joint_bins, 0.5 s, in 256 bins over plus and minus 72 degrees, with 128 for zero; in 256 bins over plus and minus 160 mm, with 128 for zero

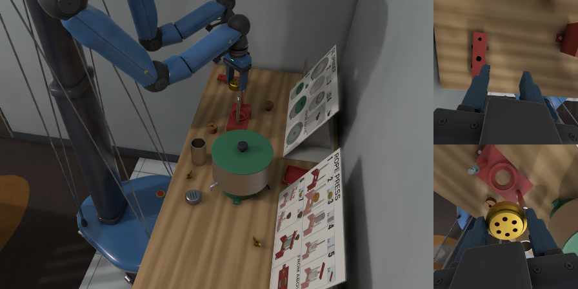R joints -43 28 84 0 -112 -9, 464 131 248, 0 0 -100, 79 -62 0, 57. L joints 33 -1 114 8 -104 -36, 417 400 201, 20 -2 -98, -8 -100 0, 45. Torso joints 830. Base. Camera 619 -1009 1083, -14 69 -71, 98 20 0

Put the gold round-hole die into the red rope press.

127 133 118 128 134 129 127 128 128 127 128 128 128 122 128 128 128 128
